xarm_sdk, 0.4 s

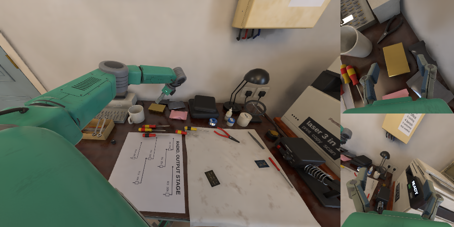R 459 -328 437, 84 54 -7, 53 -79 31, 116. L 613 503 100, -16 56 -81, 96 29 1, 86. Base. Head 36 40. Camera 112 49 529, 62 45 -65, 59 -81 0
right.set_servo_cartesian([459.1, -328.0, 437.2, 102.9, -71.3, 110.2])
right.set_gripper_position(850)
left.set_servo_cartesian([613.1, 503.3, 100.3, 179.0, -35.8, 107.2])
left.set_gripper_position(631)
base.move(0.0, 0.0, 0.0)
head.move(36.0, 40.0)

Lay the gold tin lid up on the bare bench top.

right.set_servo_cartesian([459.1, -328.1, 437.1, 102.6, -71.3, 110.5])
left.set_servo_cartesian([612.4, 504.8, 93.6, 180.0, -35.2, 110.2])
head.move(35.9, 40.0)
